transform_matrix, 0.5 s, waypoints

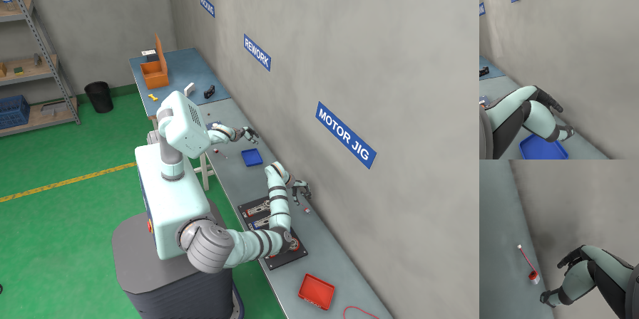R 548 -19 71, 10 -53 -84, 99 10 6, 33, tips 12 8 105, 13 71 106, 5 36 62. L 490 331 162, 68 -40 -61, -51 -86 -1, 18, tips 12 -18 105, 13 -61 106, 5 -37 62. Base. Camera -23 -620 1080, 29 65 -70, 91 -41 0
right matrix: -0.052 0.993 0.104 0.548 0.844 0.099 -0.527 -0.019 -0.533 0.060 -0.844 0.071; gripper: 0.033; thumb: 0.012 0.008 0.105; index: 0.013 0.071 0.106; middle: 0.005 0.036 0.062
left matrix: 0.525 -0.507 0.684 0.490 -0.313 -0.862 -0.398 0.331 0.791 -0.006 -0.611 0.162; gripper: 0.018; thumb: 0.012 -0.018 0.105; index: 0.013 -0.061 0.106; middle: 0.005 -0.037 0.062
base: 0.000 0.000 0.000

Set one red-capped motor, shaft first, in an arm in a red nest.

right matrix: -0.058 0.992 0.112 0.548 0.848 0.109 -0.519 -0.041 -0.527 0.065 -0.847 0.014; index: 0.012 0.071 0.105; middle: 0.005 0.036 0.063
left matrix: 0.524 -0.506 0.685 0.490 -0.313 -0.862 -0.398 0.331 0.792 -0.005 -0.611 0.162; gripper: 0.019
